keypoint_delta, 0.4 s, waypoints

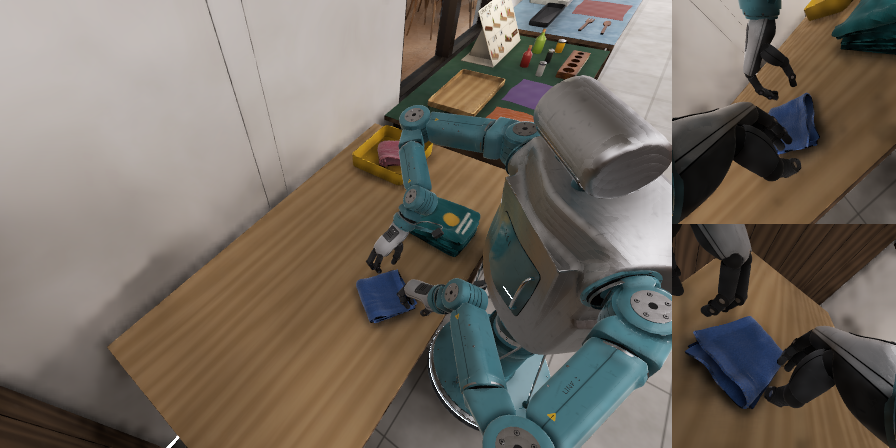R 88 841 575, -2 100 -4, -88 -4 -47, 38, tips 15 20 125, 21 73 125, 4 73 126. L 156 838 433, 0 100 0, 70 0 -71, 25, tips 15 -27 124, 21 -67 126, 4 -67 125. Base. Camera 1719, -5 75 66, 100 7 0

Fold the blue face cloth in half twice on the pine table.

R551512510447502464486486465t500509500i500493500m500493500 L500500500497500504504500497t500500500i500500500m500500500
